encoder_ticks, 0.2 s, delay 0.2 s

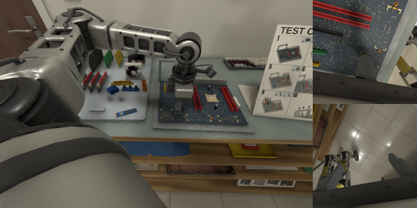R joints 150 -11 116 95 32 82 115, 334 -439 272, 0 0 -100, 0 -100 0, 110. L joints 97 61 -99 120 -89 86 12, 376 239 39, 0 0 -100, -72 -69 0, 0. Torso joints 357. Base. Head 46 45. Camera 96 59 374, 49 51 -70, 72 -69 0
3759,1920,3362,3132,2408,2981,3354,110,3150,2746,924,3417,1040,3025,2188,0,357,0,0,2048,2575,2556

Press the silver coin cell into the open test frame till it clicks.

3757,1920,3364,3129,2408,2983,3356,110,3126,2744,912,3411,1016,3003,2186,0,357,0,0,2048,2574,2556
